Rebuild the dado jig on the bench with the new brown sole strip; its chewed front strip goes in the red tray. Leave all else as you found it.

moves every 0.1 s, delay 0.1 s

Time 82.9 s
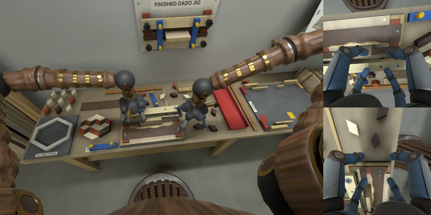C557 R541673339499600500437500422101t500439679i560500679m500560679r439500679e627544334 L464670347500600500437500422074t500547679i546500679m500453679r454500679e366577320

L520500490500458500500e513519507
L520499490501458500500e513520506
L520500490501457500500e514520506
L520501490500457500500e514523505
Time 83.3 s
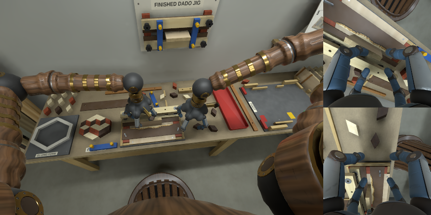C557 R541674339500600500437500422102t500439679i560500679m500560679r439500679e627544334 L472670343500600500496500400074t500547679i546500679m500453679r454500679e372586323

L520500490500457499500e516524504
L519500490500457500500e516523504
L516500491500463500500e515520503
L512500493501472500500e511514502
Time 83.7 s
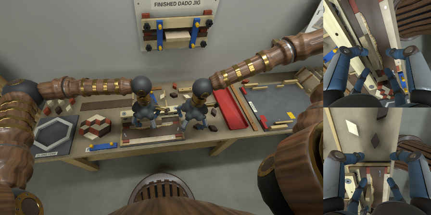C557 R541674339500600500437500422102t500439679i560500679m500560679r439500679e626544334 L481670339500600500558500419074t500547679i546500679m500453679r454500679e379595325

L507499496501484500500e506509501
R499499499
hold
L499500499
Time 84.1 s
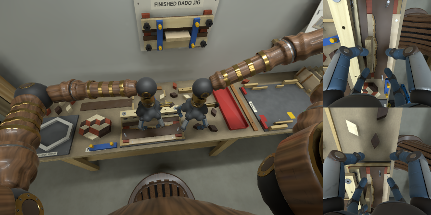C557 R541673339500600500437500422102t500439679i560500679m500560679r439500679e626544334 L485670338500600500578500438074t500547679i546500679m500453679r454500679e382600325

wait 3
R499499498
hold
hold
Lt500498500i498500500m500501500r501500500
Lt500492500i493500500m500507500r507500500
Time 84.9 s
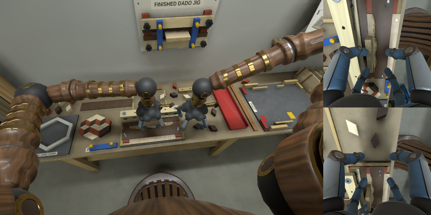C557 R541673339500600500437500422102t500439679i560500679m500560679r439500679e626544334 L485670338500600500578500437074t500546679i546500679m500453679r454500679e382600325

Lt500488500i488500500m500511500r512500500
L499499500t500493500i489500500m500512500r511500500
L497498508t500494500i494500500m500505500r505500500
L495500516t500499500i499500500
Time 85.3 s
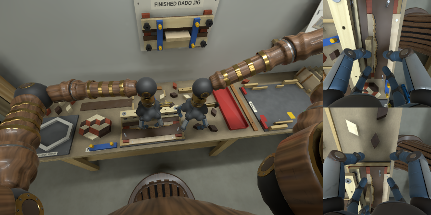C557 R541673339500600500437500422102t500439679i560500679m500560679r439500679e626544334 L485670338500600500578500437053t500536679i536500679m500463679r464500679e382600325

L496508515t500495498i495500498m500504498r505500498
L497516509t500499500i499500500m500502500r502500500
L499518503t500497499i496500499m500503499r504500499e500505498
L499516500t500495498i493500497m500507497r507500497
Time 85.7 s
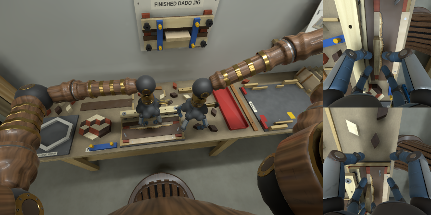C557 R541673339500600500437500422102t500439679i560500679m500560679r439500679e626544334 L483675344500600500578500437047t500533678i533500678m500466678r467500678e382601325

L499509498t500501501i501500501m500500501r499500501
Lt500503501i503500501
hold
hold
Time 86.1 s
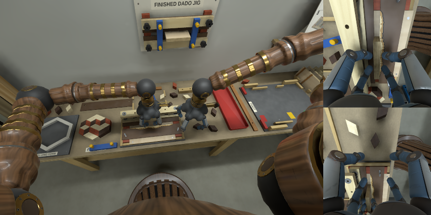C557 R541673339500600500437500422102t500439679i560500679m500560679r439500679e626544334 L483678344500600500578500437047t500533679i532500678m500467679r467500679e382602324

L500500499
Lt500497500i498500500m500503500r503500500
Lt500492500i492500500m500509500r509500500
L499499499t500488500i488500500m500513500r513500500
Lt500489500i488500500m500511500
Lt500497499i495500498m500505498r506500498
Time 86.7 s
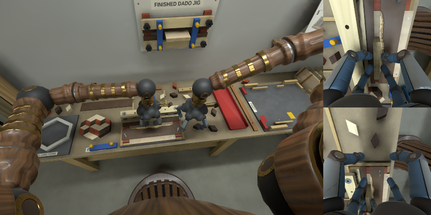C557 R541673339500600500437500422102t500439679i560500679m500560679r439500679e626544334 L484679344500600500578500437034t500527679i528500679m500473679r473500680e382602324

Lt500496497i493501496m499508495r508500495
L498500499t500496496i493501495m499509494r508499494
L490499498m498507496r507498496
L480498496i495502497
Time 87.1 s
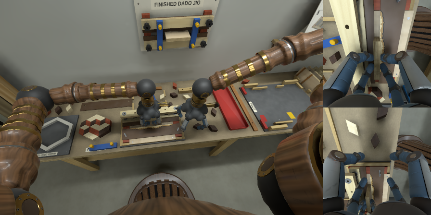C557 R541673339500600500437500422102t500439679i560500679m500560679r439500679e626544334 L483679344500600500578500437027t500524678i523499678m501477678r478501678e382602324

L468498495
L460499494m497506497e466493477
L456499494i495503497r506497497e464491474
L457499494e465492472
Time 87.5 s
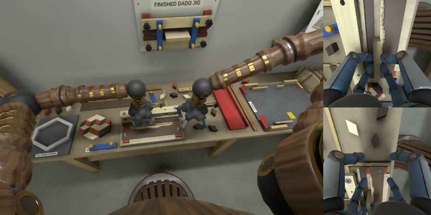C557 R541673339500600500437500422102t500439679i560500679m500560679r439500679e626544334 L471679343500600500578500437026t500523677i523499677m502478678r478501678e370601316

L458500493e468493471
L460500494e471491472
L469500495i495504498m496506497r506496497e479494478
L479501497e487496486
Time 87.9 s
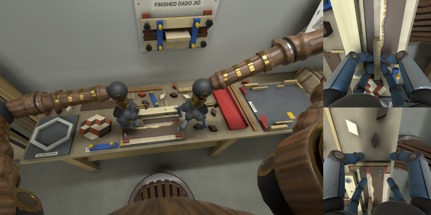C557 R541673339500600500437500422102t500439679i560500679m500560679r439500679e627544334 L453679341500600501578500437026t500523677i523499677m502478678r478501678e356598304

L490500499
L497499499
hold
hold
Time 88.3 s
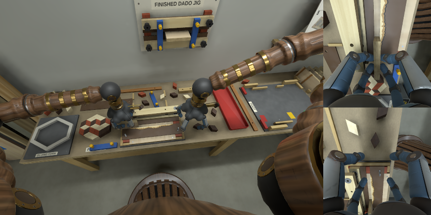C557 R541673339500600500437500422102t500439679i560500679m500560679r439500679e627544334 L447679340500600500578500437027t500523678i523499677m502478678r478501678e352596299

Lt500497499i496504499m497504498r504497498
Lt500499499i499501499m499502499r501499499
Lt500501500i501500500m500499500r499500500
R498500499 L500497499t500501500m500499500r499500500
R489502498 L500488499t500502500i502500500m500498500r498500500
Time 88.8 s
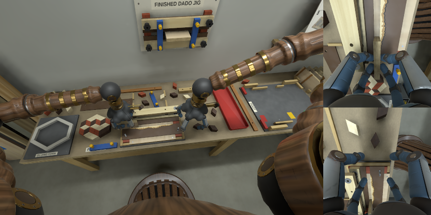C557 R541673339500600500437500422102t500439679i560500679m500560679r439500679e627544334 L447679340500600500578500437028t500524678i524499678m502477678r477502678e352596299

R477505496 L500477500500502500500t500503500i503501500m499497500r497499500
R462508495e465518527 L497473503500511500500t500506500i507501500m499493500r493499500
R451510494 L492476507500522500500t500512501i512501501m499487501r487499501
R446511493 L488486511499531500500t500516501i517501501m499483501r483499501e495475503
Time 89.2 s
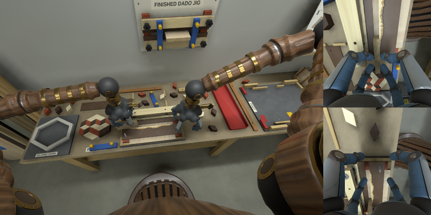C556 R531676338500600500437500422102t500439679i560500679m500560679r439500679e618549341 L446671341500600500573501432035t500528678i527499678m501473678r474501678e351591301

R445511492 L487496512499536500500t500518501i519500501m499481501r481499501e495477502
R446511492 L488500513500538500500t500519500i520500500m499480500r480500500e496482501
R447511492 L488500513500539500500t500518500i519500500m499481500r480500500e496484500
R447511492 L487500512500539500500r486500500e498487500
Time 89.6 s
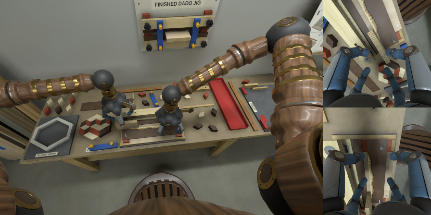C557 R507681336500600500437500422102t500439679i560500679m500560679r439500679e597560353 L441668346500600500529500404077t500549679i548500679m500453679r453500679e349581301

R451512493 L488500512500539500500m500492500e498488500
R465516495 L488500513500539500500e498486501
R481519497 L488500513500539500500e500488502
R494515499 L489500513500539500500e499488501
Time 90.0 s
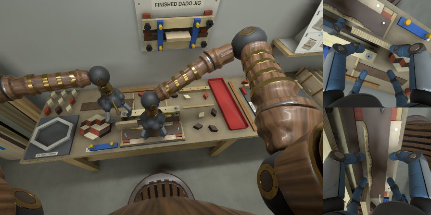C557 R487687333501600500437500422102t500439679i560500679m500560679r439500679e576570359 L436668352500600500470500405102t500561679i560500679m500440679r440500679e349575301

R500508499 L489500513501539500500e501489502
R502503499 L489500513501539500500
L488500513500539500500
L488500513500539500500
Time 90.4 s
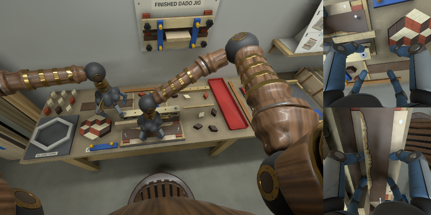C557 R485692333500600500437500422102t500439679i560500679m500560679r439500679e573573359 L430669359500600500421500438102t500561679i561500679m500439679r439500679e348570301

L488500513501539500500e502492503
L487501514501539501500e502490504
L487501514501539501500e503495504
L485503516500539500500e502499503
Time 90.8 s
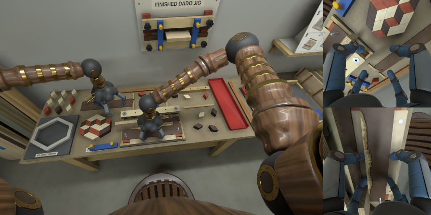C557 R485691333500600500437500422102t500439679i560500679m500560679r439500679e574573359 L424669365500600500400500493102t500561679i561500679m500439679r439500679e348566301

L482505520500539500500e503500503
L477512524500536500500
L472517529501530500500
L471524532501518501500
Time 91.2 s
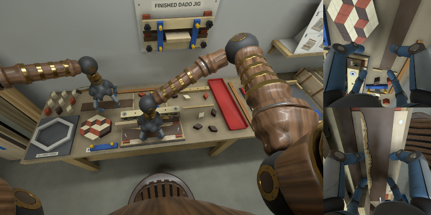C557 R485693333500600500437500422102t500439679i560500679m500560679r439500679e573574359 L416674375500600499413501549102t500561679i561500679m500439679r439500679e349568302

L471524532501506501500e509518510
L478520524e509516510
L485513516e506511506
L494505507
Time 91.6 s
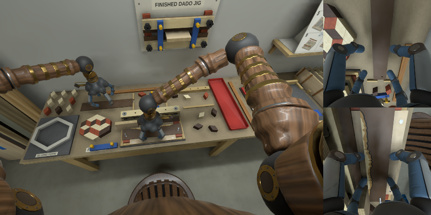C557 R485692333500600500437500422102t500439679i560500679m500561679r439500679e574573359 L403683387501600499422501563102t500561679i561500679m500439679r439500679e352574305

L499501501
hold
hold
hold
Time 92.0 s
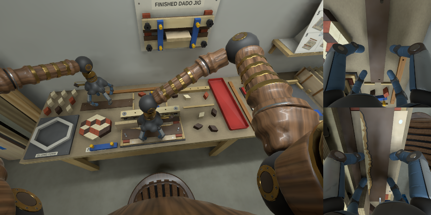C557 R485692333500600500437500422102t500439679i560500679m500561679r439500679e574573359 L401684390500600500422500563102t500561679i561500679m500439679r439500679e352575306

hold
R502500500
L502498500
R502499499
hold
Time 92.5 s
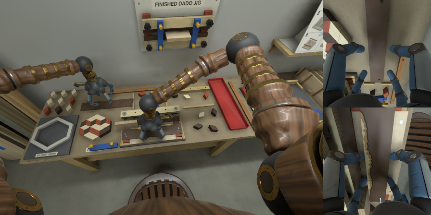C557 R485692333500600500437500422102t500439679i560500679m500561679r439500679e574573359 L402684390500600500422500562102t500561679i561500679m500439679r439500679e353575306

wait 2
Rt500505500i495500500m500494500r506500500
Rt500511500i489500500m500489500r511500500
Rt500512500i488500500m500488500r512500500
Rt500512500i488500500m500488500r512500500
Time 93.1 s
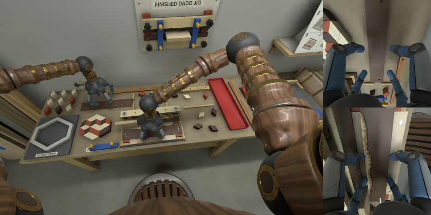C557 R485692333500600500437500422093t500444679i557500679m500557679r444500679e574573359 L402684390500600500422500562102t500561679i561500679m500439679r439500679e353575306

Ri501499499m499500499r500501499
Rt500503499i494498498m499494498r506501498
Rt500506497i490498496m498489496r510501496
Ri489497497m498487497
R501496499m498488497 L501505498
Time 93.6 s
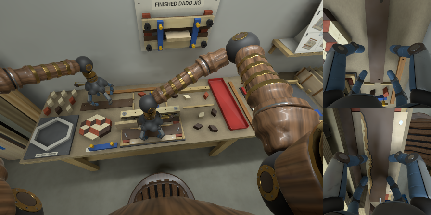C557 R485691333500600500437500422087t500448679i555503679m502555679r447498679e574573359 L402684390500600500422500562102t500561679i561500679m500439679r439500679e353575306

R502487499 L501516498
R501478499 L501525498
R501473499 L500529499e507518504
R501469498e502479500 L500525499
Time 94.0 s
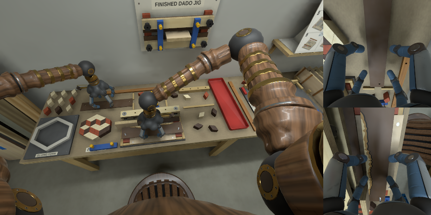C557 R485685333500600500437500422086t500448679i554503679m503554679r448497679e575570359 L402693390500600500422500562102t500561679i561500679m500439679r439500679e353579306

R501466497e503475500 L501516499e505508503
R509468500 L501508498e505508504
R525476509
R539486517500501500500
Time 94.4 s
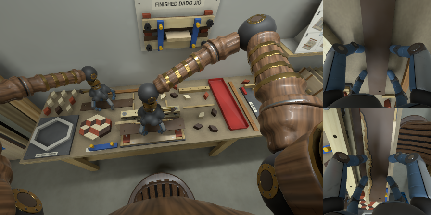C557 R489672333500600500437500422086t500448679i554503679m503554679r448497678e579559358 L402700390500600500422500562102t500561679i561500679m500439679r440500679e356584307

R547496522500504500500e548489486
R549501523500508500500e547493483
R547501522500514500500e544494482
R544500520500518500500e542495481
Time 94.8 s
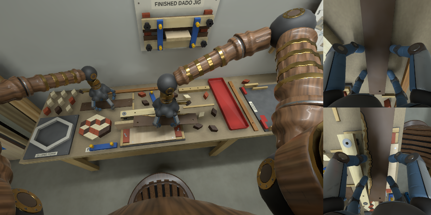C557 R508670343499600500430500428086t500448679i554503679m503554679r448497678e598553352 L401699390500600500422500562102t500561679i561500679m500439679r439500679e355583307

R544500519500519499500e540497480
R544501518500519499500e537498479
R544500519500519500500e534495478
R544500519500518500500
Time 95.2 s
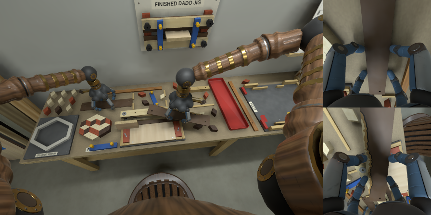C557 R527670352500600500413500451086t500448679i554503679m503554679r448497678e617551342 L401699390500600500422500562102t500561679i561500679m500439679r439500679e355584307

R544500519500518499500 L501499499
R544500519500519499500
R544500519501519500500e524497478
R543500518501518500500e523496478
